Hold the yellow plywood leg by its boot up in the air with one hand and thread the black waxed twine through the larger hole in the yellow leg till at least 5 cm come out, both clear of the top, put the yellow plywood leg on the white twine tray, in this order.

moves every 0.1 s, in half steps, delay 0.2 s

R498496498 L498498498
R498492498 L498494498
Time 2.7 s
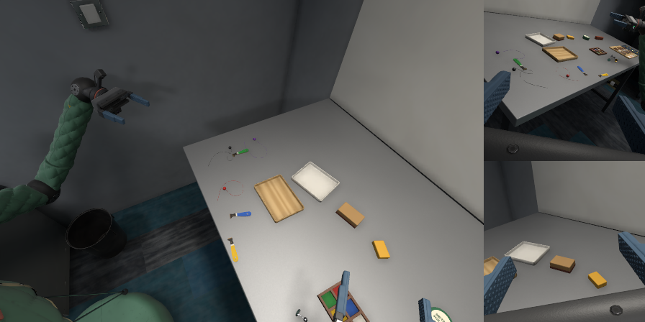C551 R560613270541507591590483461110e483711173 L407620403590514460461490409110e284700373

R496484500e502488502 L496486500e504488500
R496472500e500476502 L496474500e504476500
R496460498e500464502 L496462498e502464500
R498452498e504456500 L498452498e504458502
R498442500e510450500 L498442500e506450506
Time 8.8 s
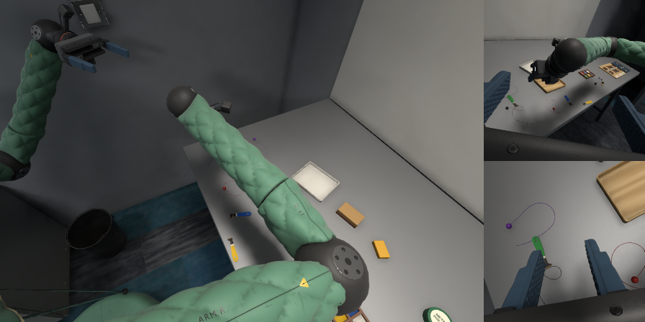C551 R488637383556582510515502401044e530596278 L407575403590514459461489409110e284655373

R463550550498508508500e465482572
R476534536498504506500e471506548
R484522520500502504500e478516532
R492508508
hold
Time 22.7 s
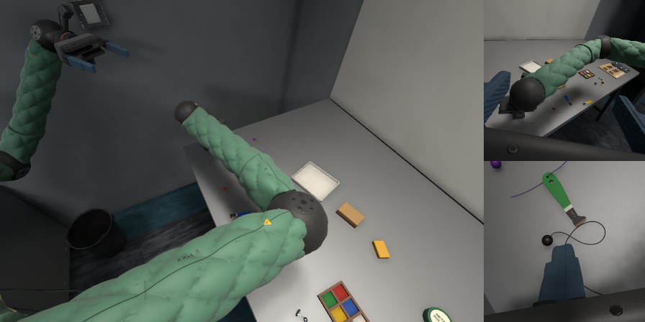C551 R480665398551586502504500400000e521599292 L407576403590514459461489409110e284655373

hold
R500492496
R500480496
R502454500500498500500
R504432502500494500500
R510416506502484498500e514456496
R516410508504478498500e516450494
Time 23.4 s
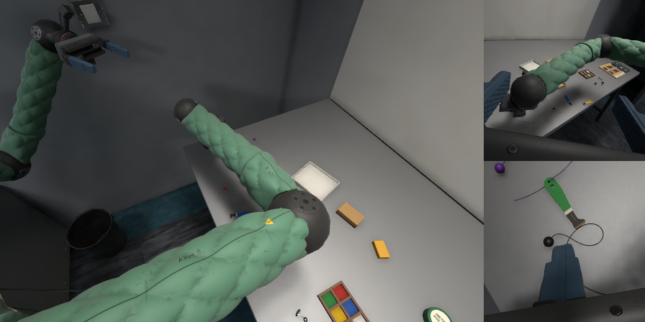C551 R481657398551586503506500400000e523595292 L407576403590514459461489409110e284655373

R514428508504480498500
R508456504502488498500
R504476502500494498500
hold
hold
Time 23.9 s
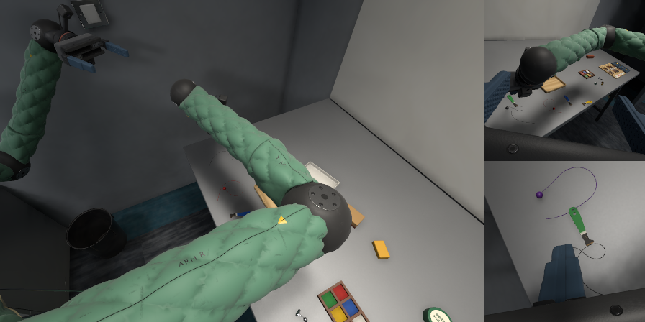C551 R484642400551585512520502402000e527586289 L407575403590514459461489409110e284655373

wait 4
R498498498
hold
hold
hold
R498508496500504510513
R496522494498508518500
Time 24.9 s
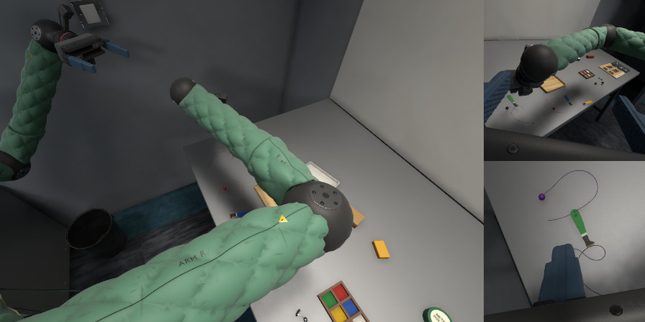C551 R483642400552585512520502402000e527586289 L407576403590514459461489409110e284655373

R496534490494512526500
R494542490494512530500
R492552492494510526500
R490560492496508520500
R488558496498504512500
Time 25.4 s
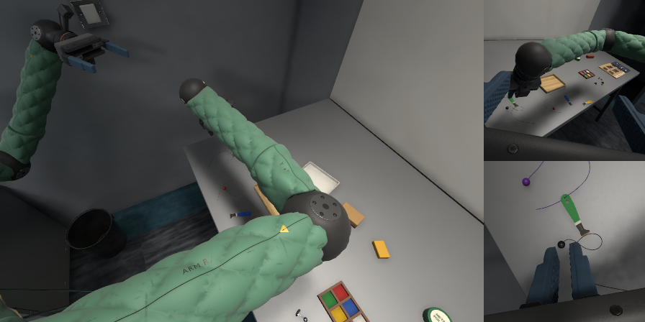C551 R482652399533594504511500401013e527594286 L407576403590514459461489409110e284655373

R492550498500502504500
R492538500
R496526498
R498516498e492506510
R500510498
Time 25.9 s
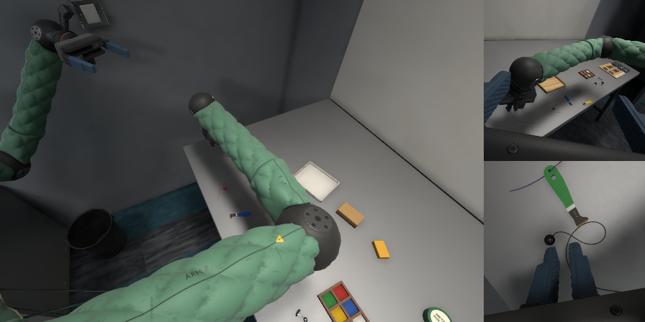C551 R480664398528596502508500400013e525600286 L407576403590514459461489409110e284655373

hold
R500504498
hold
hold
R500504498500500500497
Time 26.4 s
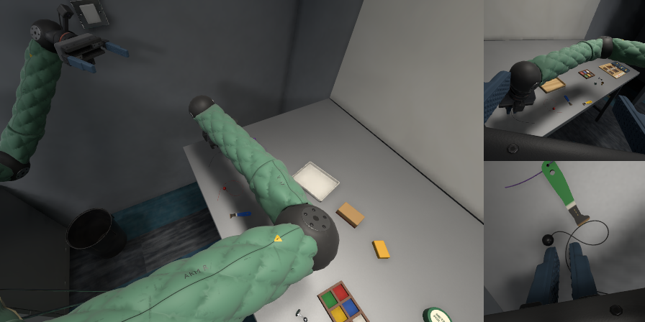C551 R480665398528596503508500400013e525600286 L407576403590514459461489409110e284655373

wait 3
R500504498500500500497
hold
R500504498500500500497
hold
R500504496500500500497
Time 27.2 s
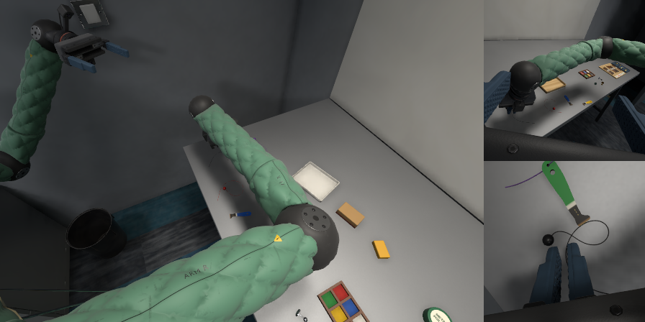C551 R480665399528596503509500400004e525600286 L407576403590514459461489409110e284655373

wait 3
R500504498
hold
hold
R500500498
R500492498
R500480498
R502464498
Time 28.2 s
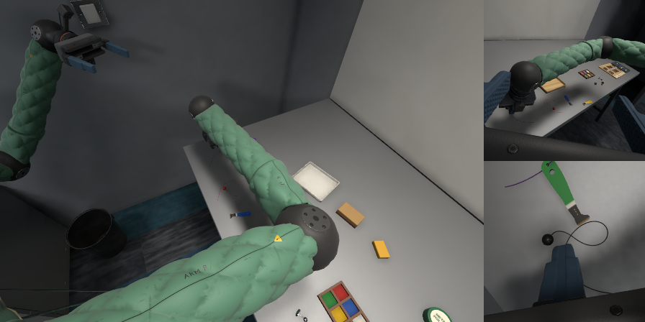C551 R480665398528596502509500400000e525600286 L407576403590514459461489409110e284655373

R504446502502494498500
R508436504504488498500
R508446504504488498500
R508464502502492498500
hold
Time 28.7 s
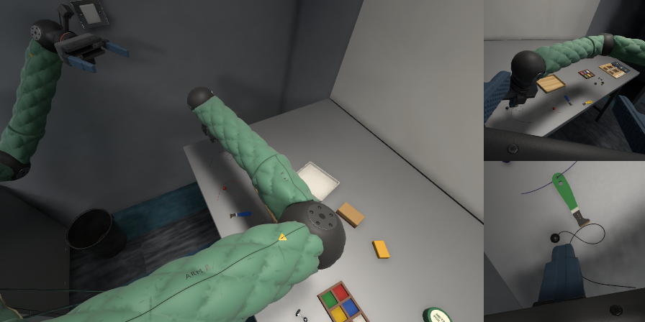C551 R482654399528596506514502401000e527594285 L407575403590514459461489409110e284655373

R500492500
hold
hold
R496508496500506508513
R494520494498512516500
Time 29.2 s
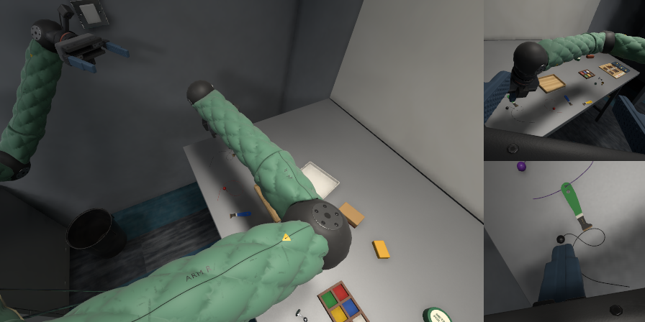C551 R482651400529595507516502401000e527593285 L407576403590514459461489409110e284655373

R492530494498516524500
R488536494498518528500
R486538494496520530500
R488536494496518528500
R492532496498512518500
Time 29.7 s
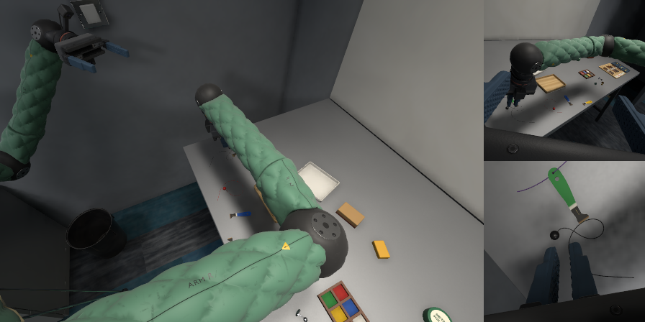C551 R480660399509600501501501400013e527601282 L407576403590514459461489409110e284655373

R496526496500506508500
R496518498
R498510498
hold
hold
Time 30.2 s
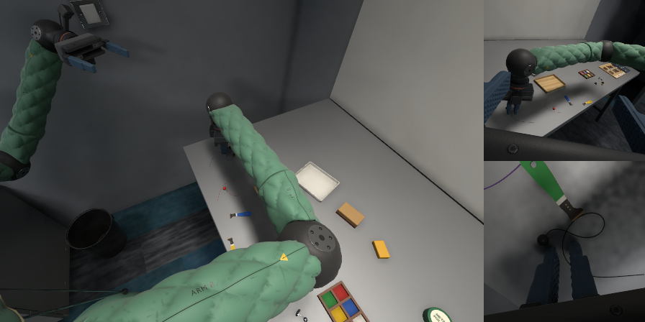C551 R479666398500600500495500400013e526605280 L407575403590514459461490409110e284655373

R500502498500500500497
hold
hold
R498502498500498500497
hold
R498502498500500500497
